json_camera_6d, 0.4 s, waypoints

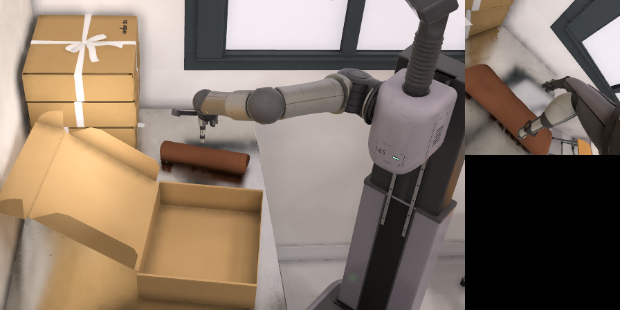R -81 -71 2111, -6 78 63, 18 -61 77, 81, tips 13 -11 103, 20 89 104, 5 90 106, -8 34 55. Camera 1409, 5 -77 -63
{"arm": {"position": [-0.081, -0.071, 2.111], "rotation": [-0.983, -0.157, 0.100, 0.176, -0.612, 0.771], "gripper": 0.081, "thumb": [0.013, -0.011, 0.103], "index": [0.020, 0.089, 0.104], "middle": [0.005, 0.090, 0.106], "ring": [-0.008, 0.034, 0.055]}}

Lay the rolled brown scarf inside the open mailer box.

{"arm": {"position": [-0.085, 0.008, 2.173], "rotation": [-0.983, -0.154, 0.103, 0.177, -0.615, 0.769], "gripper": 0.081, "thumb": [0.012, -0.011, 0.103], "index": [0.020, 0.089, 0.104], "middle": [0.005, 0.090, 0.106], "ring": [-0.008, 0.034, 0.055]}}
